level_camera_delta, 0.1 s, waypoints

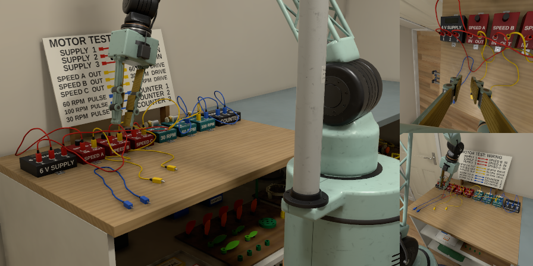R -226 331 1349, -16 93 -34, 68 35 65, 30. Camera 489, -1 27 96, 100 2 0

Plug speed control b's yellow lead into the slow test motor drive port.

R558527509482489467500
